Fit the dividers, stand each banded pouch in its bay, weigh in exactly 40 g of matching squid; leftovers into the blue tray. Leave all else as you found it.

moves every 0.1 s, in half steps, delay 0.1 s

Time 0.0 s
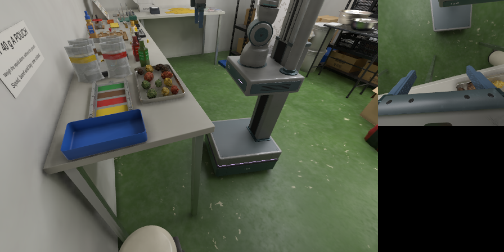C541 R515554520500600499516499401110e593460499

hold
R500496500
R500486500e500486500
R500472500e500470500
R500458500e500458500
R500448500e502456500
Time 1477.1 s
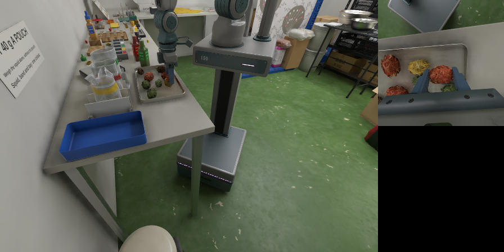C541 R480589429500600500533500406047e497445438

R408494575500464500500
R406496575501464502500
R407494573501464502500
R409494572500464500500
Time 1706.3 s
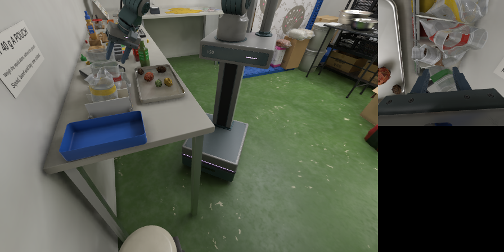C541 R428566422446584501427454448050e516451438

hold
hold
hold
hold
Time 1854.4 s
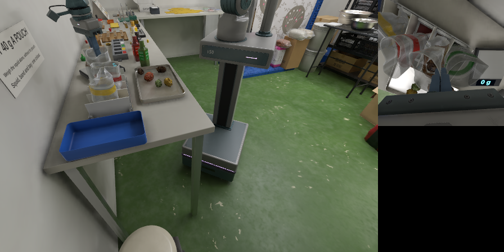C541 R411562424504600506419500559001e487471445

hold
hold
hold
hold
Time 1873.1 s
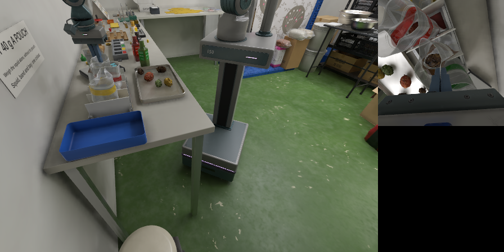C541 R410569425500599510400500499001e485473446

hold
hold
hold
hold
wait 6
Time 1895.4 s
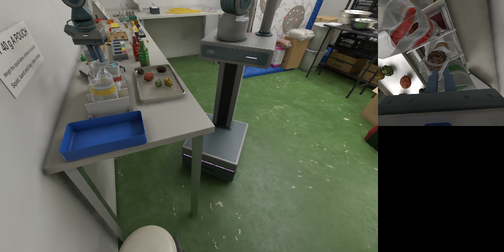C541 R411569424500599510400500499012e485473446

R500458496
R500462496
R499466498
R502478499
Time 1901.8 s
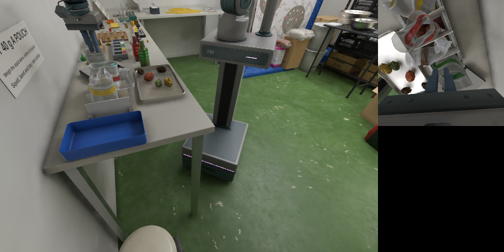C541 R411558423500599510400500499012e487468447

hold
hold
hold
hold
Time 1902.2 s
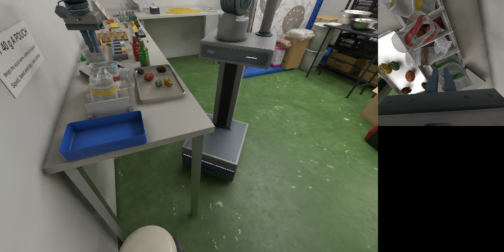C541 R411558423500599510400500499012e487468447

hold
hold
hold
hold
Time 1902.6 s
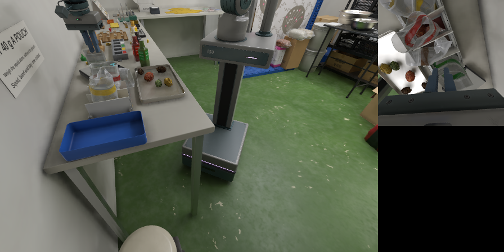C541 R411558423500599510400500499012e487468447

hold
hold
hold
hold
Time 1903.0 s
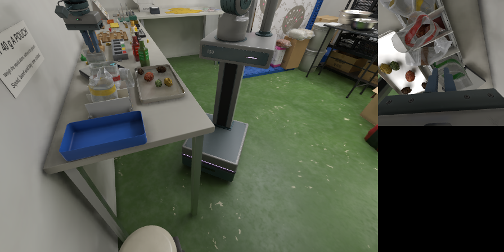C541 R411558423500599510400500499012e487468447

hold
hold
hold
hold
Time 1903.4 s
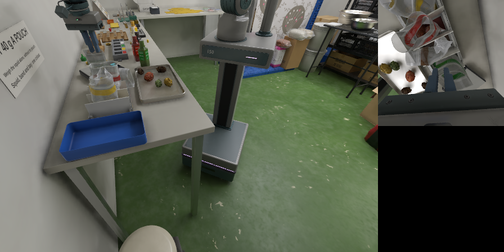C541 R411558423500599510400500499012e487468447

hold
hold
hold
hold
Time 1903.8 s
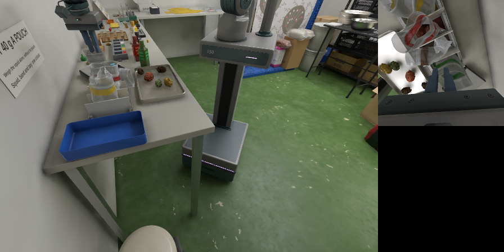C541 R411558423500599510400500499012e487468447

hold
hold
hold
hold
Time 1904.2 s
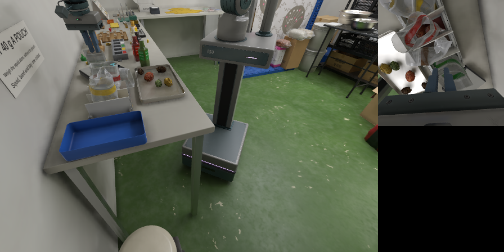C541 R411558423500599510400500499012e487468447

hold
hold
hold
hold
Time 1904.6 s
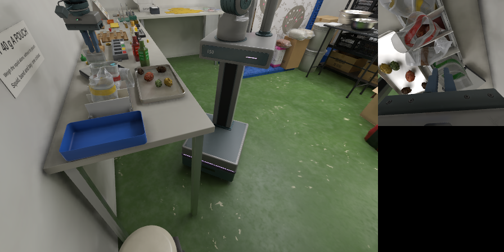C541 R411558423500599510400500499012e487468447

hold
hold
hold
hold
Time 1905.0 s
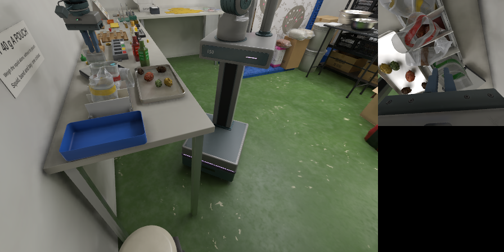C541 R411558423500599510400500499012e487468447

hold
hold
hold
hold
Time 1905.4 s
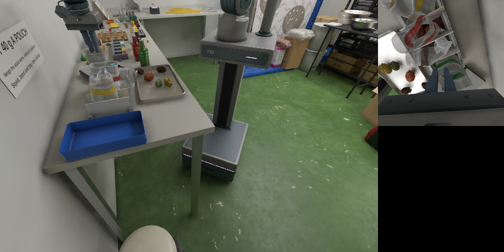C541 R411558423500599510400500499012e487468447

hold
hold
hold
hold
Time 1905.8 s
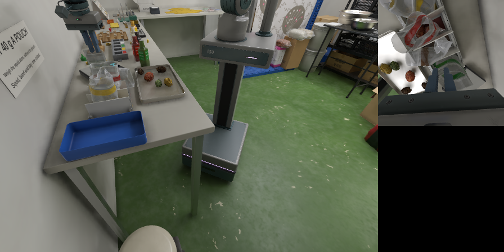C541 R411558423500599510400500499012e487468447

hold
hold
hold
hold
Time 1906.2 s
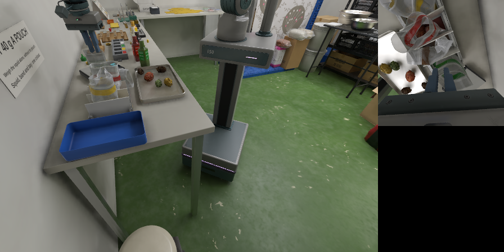C541 R411558423500599510400500499012e487468447

hold
hold
hold
hold
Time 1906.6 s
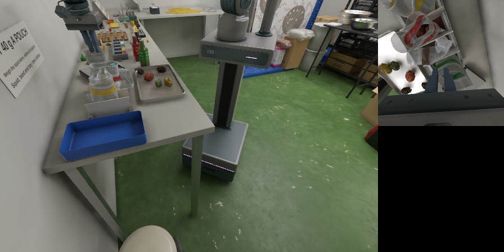C541 R411558423500599510400500499012e487468447

hold
hold
hold
hold
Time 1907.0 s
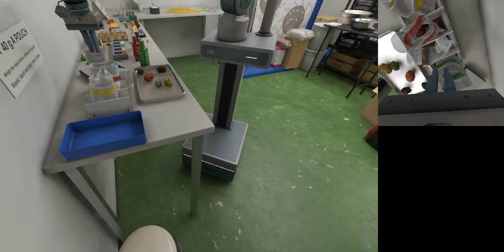C541 R411558423500599510400500499012e487468447

hold
hold
hold
hold
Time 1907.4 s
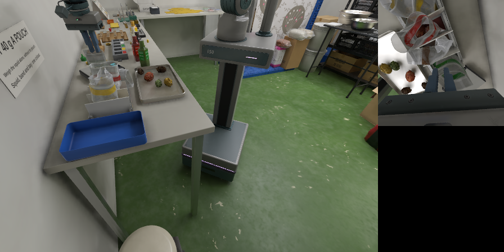C541 R411558423500599510400500499012e487468447

hold
hold
hold
hold
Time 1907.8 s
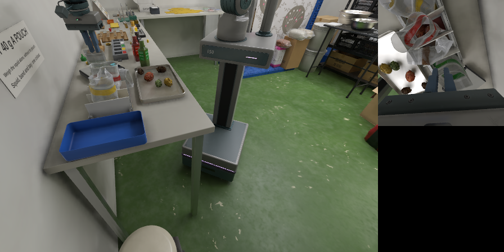C541 R411558423500599510400500499012e487468447

hold
hold
hold
hold
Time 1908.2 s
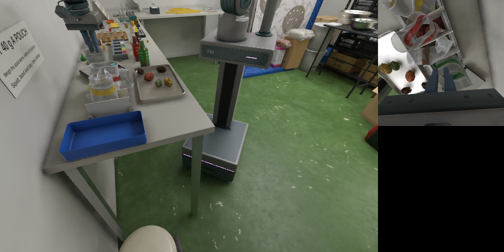C541 R411558423500599510400500499012e487468447

hold
hold
hold
hold
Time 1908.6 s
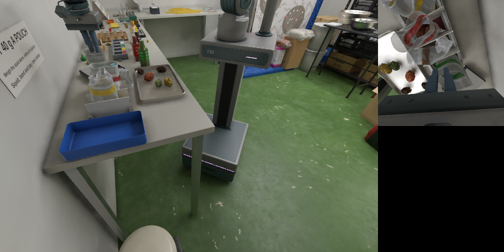C541 R411558423500599510400500499012e487468447

hold
hold
hold
hold
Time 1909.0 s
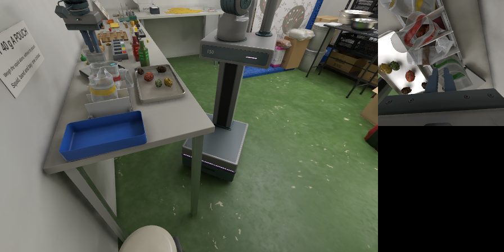C541 R411558423500599510400500499012e487468447

hold
hold
hold
hold
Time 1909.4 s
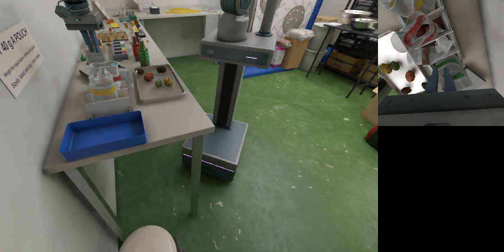C541 R411558423500599510400500499012e487468447

hold
hold
hold
hold
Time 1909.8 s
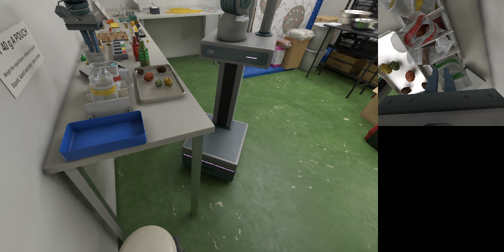C541 R411558423500599510400500499012e487468447

hold
hold
hold
hold
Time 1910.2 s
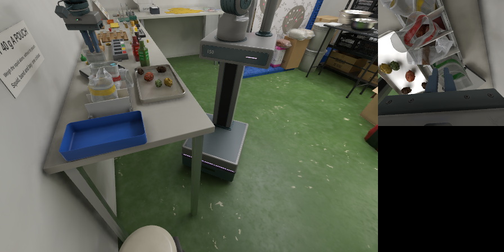C541 R411558423500599510400500499012e487468447

hold
hold
hold
hold
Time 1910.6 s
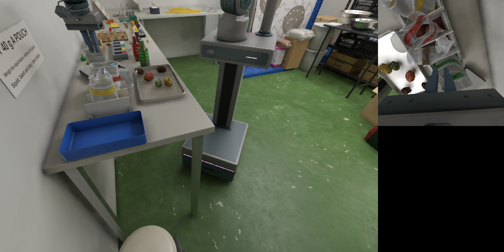C541 R411558423500599510400500499012e487468447

hold
hold
hold
hold
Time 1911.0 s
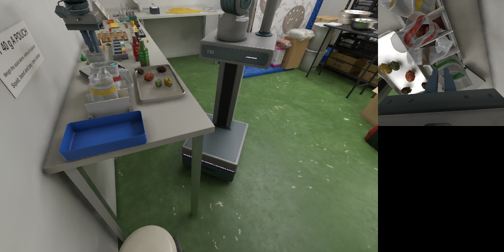C541 R411558423500599510400500499012e487468447

hold
hold
hold
hold
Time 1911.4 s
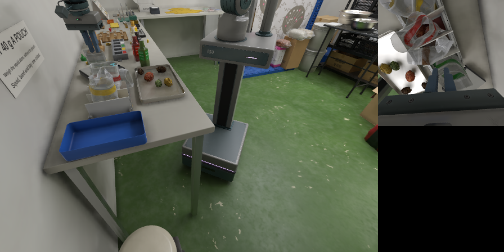C541 R411558423500599510400500499012e487468447

hold
hold
hold
hold
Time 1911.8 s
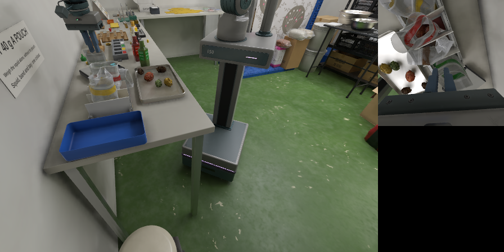C541 R411558423500599510400500499012e487468447

hold
hold
hold
hold
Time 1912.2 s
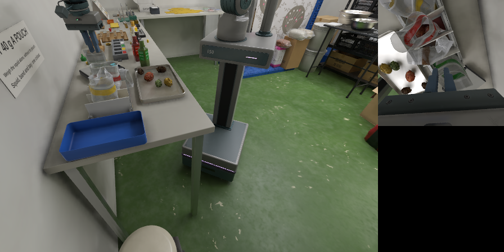C541 R411558423500599510400500499012e487468447

hold
hold
hold
hold
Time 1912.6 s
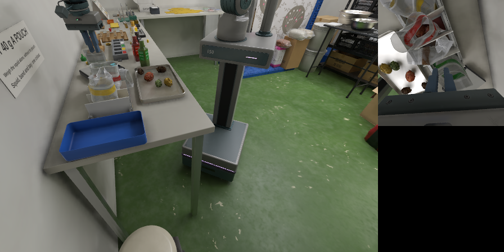C541 R411558423500599510400500499012e487468447

hold
hold
hold
hold
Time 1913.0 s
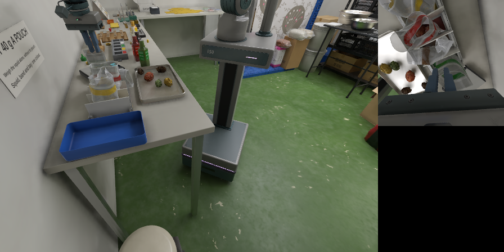C541 R411558423500599510400500499012e487468447

hold
hold
hold
hold
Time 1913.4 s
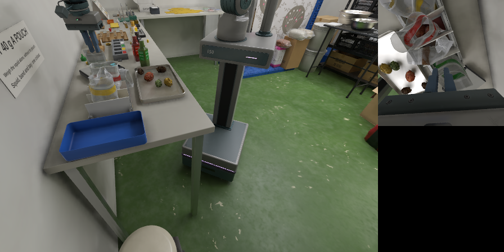C541 R411558423500599510400500499012e487468447

hold
hold
hold
hold
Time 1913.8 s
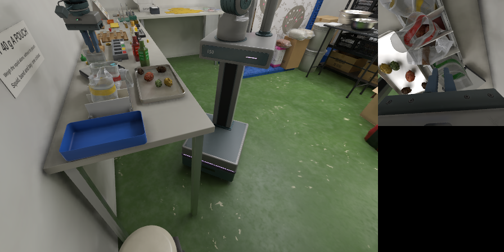C541 R411558423500599510400500499012e487468447

hold
hold
hold
hold
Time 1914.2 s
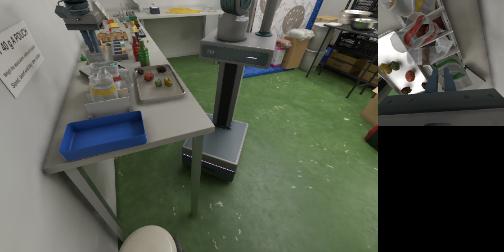C541 R411558423500599510400500499012e487468447

hold
hold
hold
hold
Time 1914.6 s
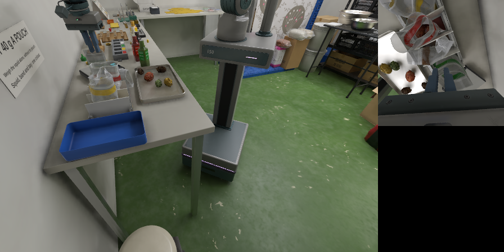C541 R411558423500599510400500499012e487468447

hold
hold
R514496503496514502512
R528494503491530504500
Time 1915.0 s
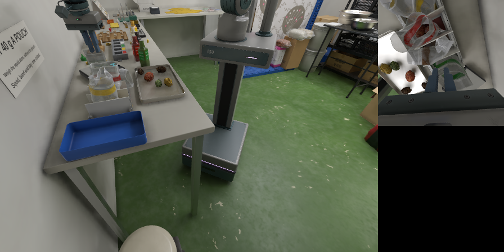C541 R411558423500599510400500499012e487468447

R537490504487538506500e530454518
R537490504487536506500
R535492504487536506500
R535492504487536506500
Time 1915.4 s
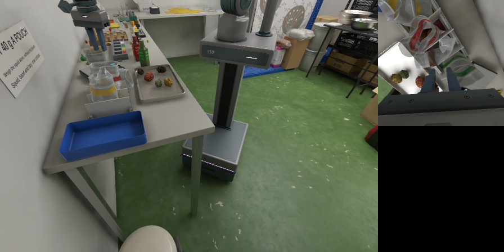C541 R417556424498600503402498522024e493461450

R537490504486536504500
R535490504486536504500
R533492505489536505500
R535492504489536505500
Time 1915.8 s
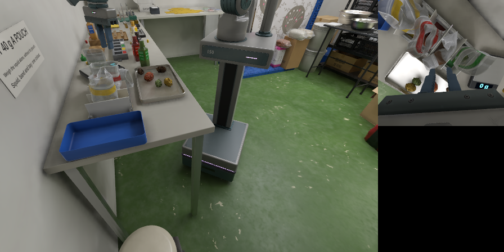C541 R424555425494600495411498546024e500452452

R537490504487536506500
R531490506487534506500
R519494505493522503500
hold
